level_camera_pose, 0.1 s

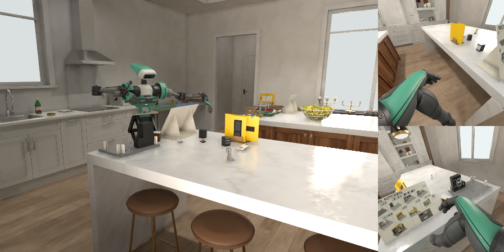R -446 228 2357, 75 64 15, 20 0 -98, 64, tips 15 7 125, 23 86 126, 6 86 125, -10 40 66, -21 39 59. L 174 372 2816, -36 84 -41, -76 0 65, 96, tips 15 12 123, 21 -106 124, 4 -106 125, -13 -107 122, -28 -104 102. Base. Camera 519, 0 19 98, 100 0 0
R388557839575564515520500402064t500500500i500500500m500500500r500500500l500500500 L544593954464584459424500565096t500500500i500500500m500500500r500500500l500500500 B500500500

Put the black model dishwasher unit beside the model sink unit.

B499539460
